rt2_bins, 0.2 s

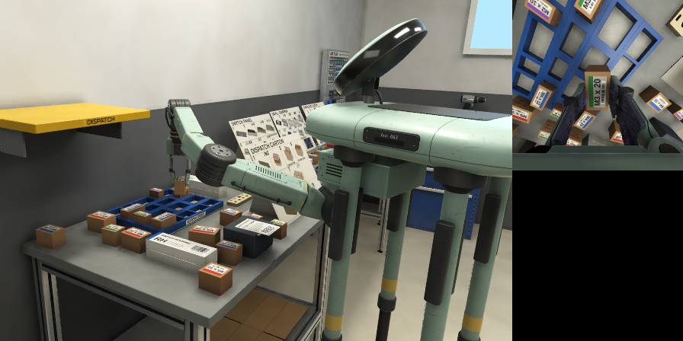R 773 166 140, 0 0 -100, -62 -78 0, 35. Base. Camera -405 926 553, 70 -67 -26, -68 -73 4

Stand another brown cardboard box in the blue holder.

0 143 128 128 128 130 99 197 128 128 128
